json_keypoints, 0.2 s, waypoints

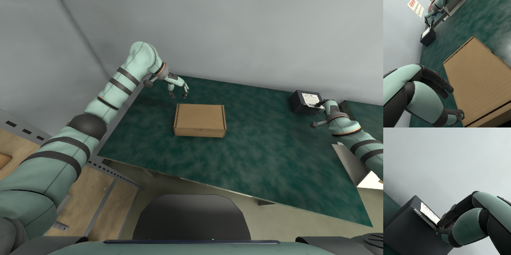R 579 -628 868, 64 -20 -74, 71 -23 67, 0, tips 13 33 104, 17 44 105, 4 46 104. L 569 57 948, 0 0 -100, -13 99 0, 30, tips 13 -18 104, 18 -61 105, 3 -61 106. Base. Head 0 49. Camera 140 -1 1346, 55 0 -83, 0 -100 0
{"right": {"points": [502.4, -604.2, 956.6, 572.2, -625.7, 860.9, 586.5, -630.3, 874.4], "thumb": [12.5, 32.5, 103.6], "index": [17.1, 44.4, 105.1], "middle": [3.9, 46.2, 104.5]}, "left": {"points": [569.2, 56.8, 1067.7, 565.9, 82.1, 947.7, 572.3, 32.2, 947.6], "thumb": [12.6, -17.8, 104.3], "index": [17.9, -60.6, 105.4], "middle": [3.2, -60.9, 105.6]}, "base": [0.0, 0.0, 0.000], "head": [0.001, 0.849]}

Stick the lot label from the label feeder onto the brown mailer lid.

{"right": {"points": [499.3, -604.4, 972.9, 569.0, -625.9, 877.1, 583.1, -630.4, 890.4], "thumb": [13.6, 39.1, 101.3], "index": [17.1, 37.6, 102.6], "middle": [3.9, 43.7, 103.6]}, "left": {"points": [569.8, 56.6, 1067.4, 566.6, 81.7, 947.5, 572.9, 32.2, 947.4], "thumb": [12.5, -18.4, 104.8], "index": [17.9, -61.0, 105.5], "middle": [3.3, -60.8, 105.7]}, "base": [0.0, -0.1, 0.000]}
